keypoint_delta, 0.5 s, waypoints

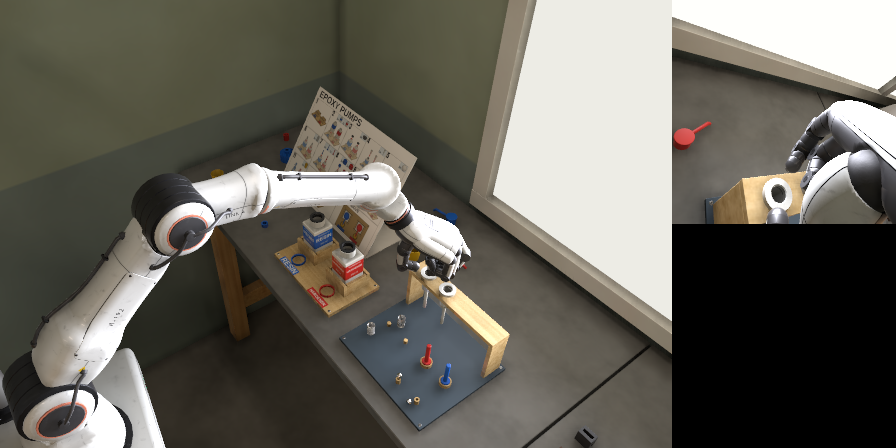R 203 982 897, 0 100 0, 100 0 -5, 28, tips 23 32 155, 23 101 157, 9 62 105, -14 57 94, -31 56 85. Base. Camera 1942, -1 68 73, 100 1 0

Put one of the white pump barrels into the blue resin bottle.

R500511500504500500495499500t500500500m500500500r500500500l501500499
